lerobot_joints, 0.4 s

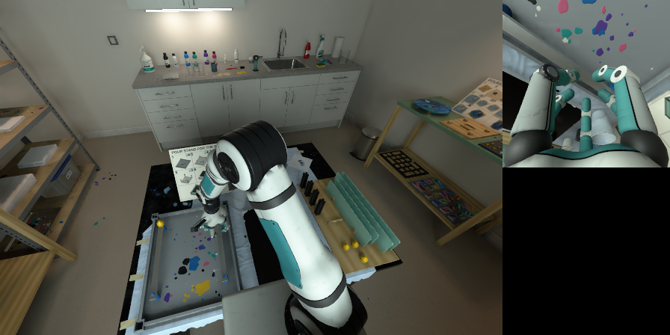R joints -28 35 114 1 30 43, 482 223 115, 0 1 -100, 96 -28 0, 43, tips 0 -30 146, 28 -9 146, 17 24 146, -17 24 147, -28 -9 147. Torso joints 724. Base. Camera 22 170 914, 70 -16 -70, -23 -97 0
{"j1.pos": -27.6, "j2.pos": 35.4, "j3.pos": 114.3, "j4.pos": 0.8, "j5.pos": 29.8, "j6.pos": 43.2, "grip.pos": 27, "thumb_x.pos": 0.0, "thumb_y.pos": -30.3, "thumb_z.pos": 146.3, "index_x.pos": 28.0, "index_y.pos": -8.9, "index_z.pos": 146.5, "middle_x.pos": 17.2, "middle_y.pos": 23.6, "middle_z.pos": 146.2, "ring_x.pos": -17.4, "ring_y.pos": 23.7, "ring_z.pos": 146.7, "little_x.pos": -28.3, "little_y.pos": -8.9, "little_z.pos": 146.7, "t1.pos": 724.4, "forward.pos": 0.0, "left.pos": 0.0, "turn_left.pos": 0.0}

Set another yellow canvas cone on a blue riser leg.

{"j1.pos": -18.1, "j2.pos": 28.9, "j3.pos": 127.5, "j4.pos": 0.5, "j5.pos": 23.4, "j6.pos": 33.9, "grip.pos": 27, "thumb_x.pos": 0.0, "thumb_y.pos": -29.6, "thumb_z.pos": 145.6, "index_x.pos": 28.4, "index_y.pos": -8.9, "index_z.pos": 146.5, "middle_x.pos": 17.6, "middle_y.pos": 23.5, "middle_z.pos": 145.8, "ring_x.pos": -17.7, "ring_y.pos": 23.9, "ring_z.pos": 146.8, "little_x.pos": -28.6, "little_y.pos": -9.0, "little_z.pos": 146.8, "t1.pos": 724.4, "forward.pos": 0.0, "left.pos": 0.0, "turn_left.pos": 0.0}
